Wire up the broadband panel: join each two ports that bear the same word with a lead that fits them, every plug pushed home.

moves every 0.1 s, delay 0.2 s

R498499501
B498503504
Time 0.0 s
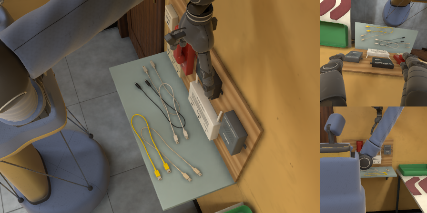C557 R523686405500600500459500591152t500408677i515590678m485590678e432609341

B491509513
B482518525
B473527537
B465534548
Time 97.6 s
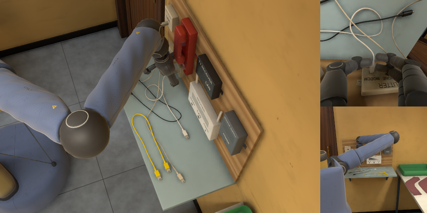C557 R509790476516595526454484587005t500485659i515512660m485514660e454687356

Ri500494500
R500498500i500494500
R502498501t500505498i500497498m500497499
R506498503t500513493i500493494m500490495
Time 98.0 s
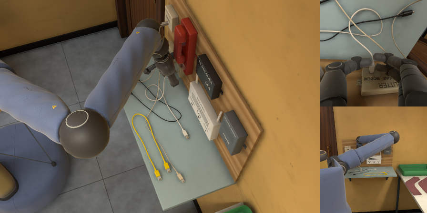C557 R509790476516595526454484587005t500484659i515507661m485515660e454687356

R508498504t500519489i500488491m500485492
R510497505t500519488i500487491m500484491
R510497506500500500500
R508497505
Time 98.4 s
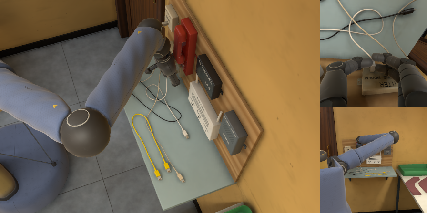C557 R510790477516595526454484587000t500487657i515504659m485514659e454687357

hold
hold
R502498501t500514491i500492495m500485493
R498498500t500505496i500503499m500494496
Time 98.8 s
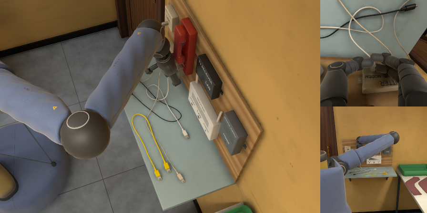C557 R511790477518595526454484587000t500489656i515501657m485514659e455689357

R498498500t500493502i500515503m500503500
Rt500489502i500519503m500507501
Rt500489503i500518503m500508501
Rt500492502m500505501
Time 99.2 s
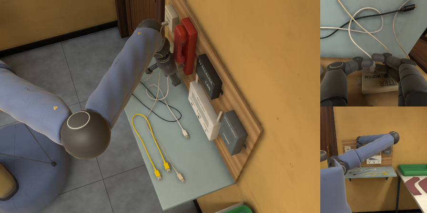C557 R511790477518595527454484587000t500488656i515504657m485514659e454689356

Rt500498500i500503500
hold
hold
Rt500501500i500499500
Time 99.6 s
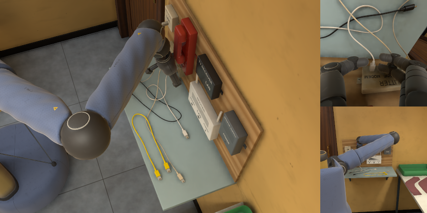C557 R511790477518595527454484587022t500477659i515522660m485521660e454689356

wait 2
R497494499t500492500i500508500m500508500
R493491497t500485503i500517505m500516505
R487486495t500483511i500524518m500523518
R480484492t500478517i500521516m500521516e489485494
R475485484e477467490
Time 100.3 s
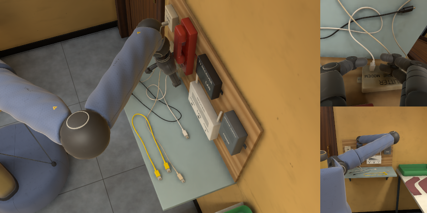C557 R510789477517595526454484587035t500470659i515528661m485528662e454688356

R472487477i500506503m500510504e470464485
R479488467t500497502i500502501m500504501e467474480
R490492460500501501500e467483477
R499495454500502502500
